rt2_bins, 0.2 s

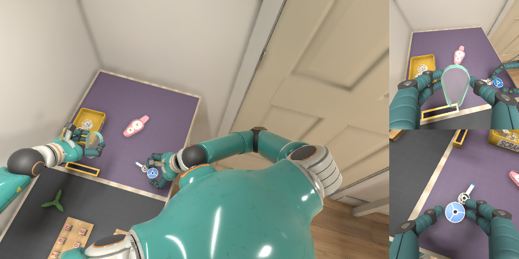R 302 92 23, 28 50 -82, 94 -32 13, 42, tips 0 -30 145, 12 29 146, -12 29 147. L 429 233 159, 42 -54 -73, -79 -61 0, 44, tips 0 34 145, 12 -27 146, -12 -27 146. Base. Camera 1 140 917, 40 -26 -88, -42 -91 7

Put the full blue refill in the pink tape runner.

0 128 128 127 128 128 128 204 128 130 128 128 126 128 128 126 128 128 128 128 128 128 128 196 128 128 128 128 128 128 128 128 128 128 128 128
